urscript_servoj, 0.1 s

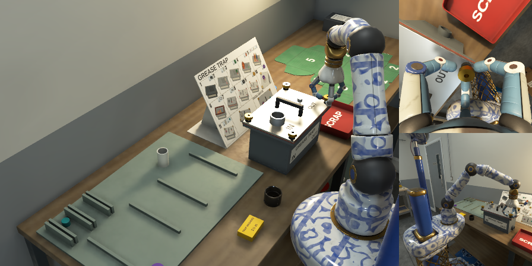R joints 48 32 -8 85 4 64 121, 362 -414 179, -1 0 -100, -100 -3 1, 34, tips 0 -26 132, 21 13 132, -21 12 132. Torso joints 578. Base. Camera -135 978 1057, 50 -64 -59, -79 -61 -1
servoj([0.8413, 0.5630, -0.1399, 1.4809, 0.0774, 1.1117, 2.1204])
rq_move(194)
set_thumb([0.000, -0.026, 0.132])
set_index([0.021, 0.013, 0.132])
set_middle([-0.021, 0.012, 0.132])
set_torso([0.578])
set_base([0.000, 0.000, 0.0000])

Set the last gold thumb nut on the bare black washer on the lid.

servoj([0.9098, 0.5566, -0.0389, 1.4838, 0.0137, 1.1060, 1.7120])
rq_move(186)
set_index([0.024, 0.013, 0.132])
set_middle([-0.022, 0.012, 0.132])
set_base([0.000, 0.000, -0.0001])
